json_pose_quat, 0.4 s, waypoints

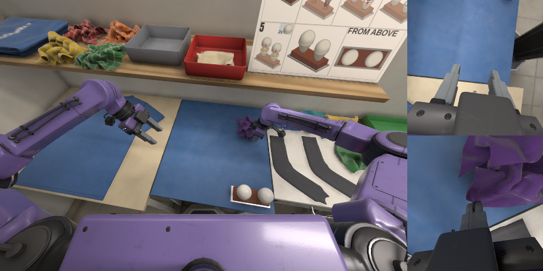R 514 -289 52, 0 -1 -100, 86 -51 0, 2. L 405 187 254, -10 -49 -87, -98 20 1, 50. Base. Head 0 57. Camera 120 0 697, 54 0 -84, 0 -100 0
{"right": {"position": [0.514, -0.289, 0.052], "rotation": [0.003, 0.868, 0.496, -0.001], "gripper": 0.002}, "left": {"position": [0.405, 0.187, 0.254], "rotation": [0.201, 0.613, -0.746, 0.162], "gripper": 0.050}, "base": [0.000, 0.000, 0.000], "head": [0.000, 1.001]}

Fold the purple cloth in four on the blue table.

{"right": {"position": [0.475, -0.226, 0.068], "rotation": [0.003, 0.850, 0.527, -0.002], "gripper": 0.004}, "left": {"position": [0.405, 0.188, 0.254]}, "head": [0.002, 1.002]}
